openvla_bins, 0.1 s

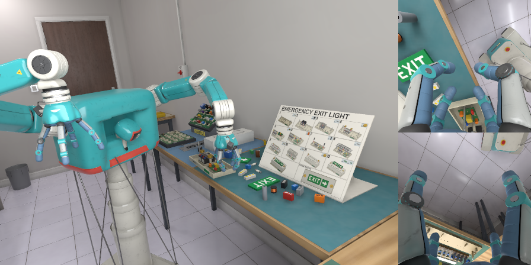R -324 48 669, 12 96 25, 95 -18 25, 126, tips 0 -73 123, 72 0 123, 0 72 123, -72 0 123. L 108 124 986, 11 96 25, -65 26 -72, 42, tips 0 28 123, 27 0 124, 0 -28 124, -28 0 124. Base. Camera 486, -11 -96 -25

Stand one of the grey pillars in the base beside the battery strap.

128 128 128 128 128 128 255 128 128 128 128 128 128 128 128 128 128 128 128 128 128 128 128 128 128 85 128 128 128 128 128 128 128 128 128 128 128 128 143 128 128
